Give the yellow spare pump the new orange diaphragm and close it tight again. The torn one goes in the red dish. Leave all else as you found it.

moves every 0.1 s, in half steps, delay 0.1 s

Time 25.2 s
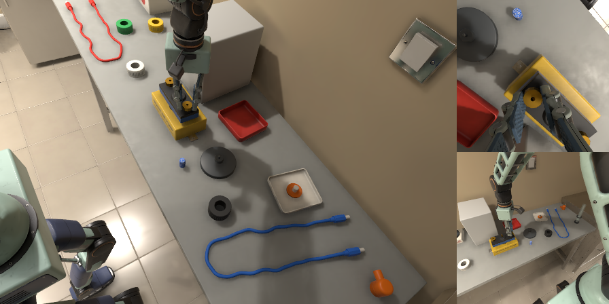C556 R491643385500600500400500496025e442522334

R500500500500410500500
R500500500498392499500
R500500500498386499500
R500500500499386502500
R500500500499388502500
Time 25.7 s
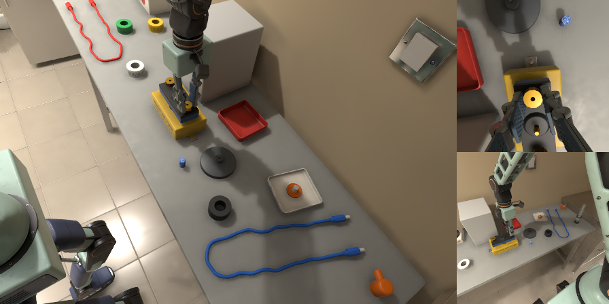C556 R491643385501600500432500427025e446521330

R500500500497386501500
R500500500497386501500
R500500500497388501500
R500500500497386501500
R500500500498386499500
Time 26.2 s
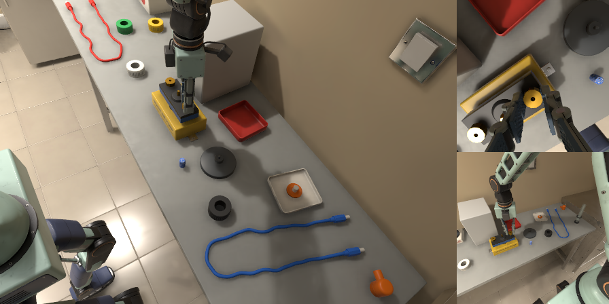C556 R492643385500600500542500409025e453522325

R500500500498388499500
R500500500498386499500
R500500500498386499500e529506479
R500500500500388500500
R500500500500384500500
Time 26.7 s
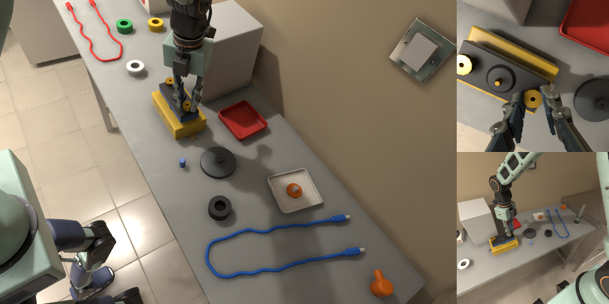C556 R492643385500600500598500482025e458522321

R499500502498386499500
R499500502498386499500
R499500502500386500500
R499500502499388502500
R499500502499388502500
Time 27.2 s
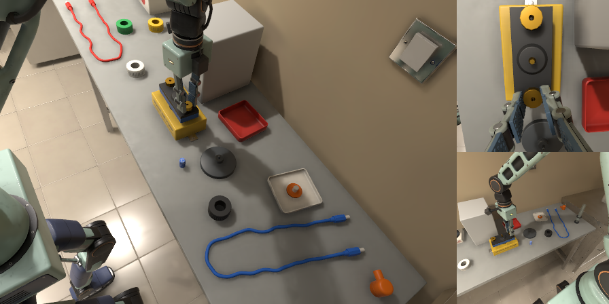C556 R491643385500600500561500579025e466525316

R499500502499386502500
R499500502500388500500
R499500502500386500500
R499500502498386499500
R499500502498404499511
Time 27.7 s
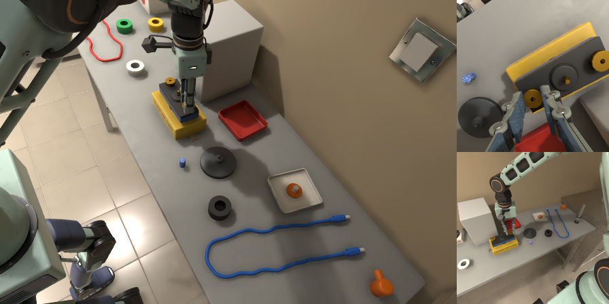C556 R492642385500600500460500591025e474529310

R499500502500484500500
R499500502499568502500
R498500499500608500500
R500500500500614500500
R499500497500614500500
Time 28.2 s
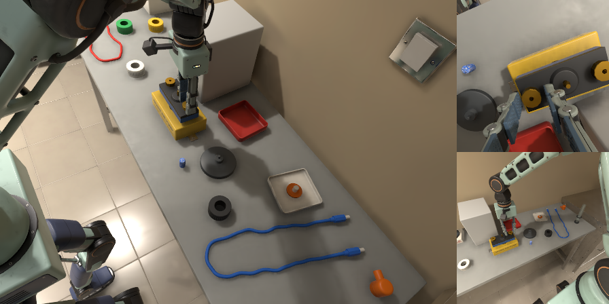C556 R491642385500600500466500594036e473529311

R500500500500614500500
R500500500500618500500e473488515
R500500500501616498500
R501500498501614498500
R500498500500616500500
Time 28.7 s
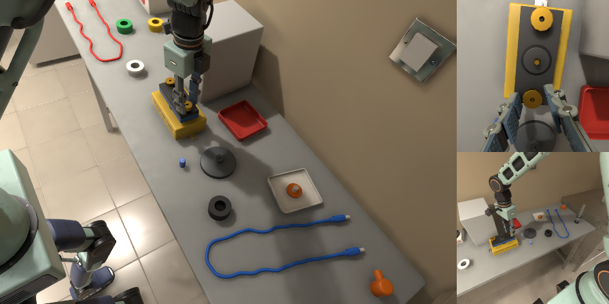C556 R491643385500600500568500574036e465525316

R500498500500614500500
R500500500500616500500
R500500500500614500500
R500500500500614500500
R500500500501616498500
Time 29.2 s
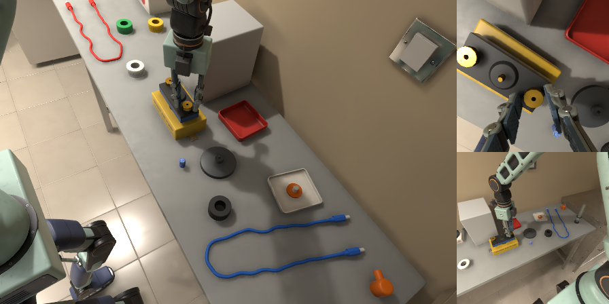C556 R491642385500600500596500473036e457522322

R500500500501616498500
R500500500502614501500
R501500498502616501500
R501500498500616500500
R500500500500616500500
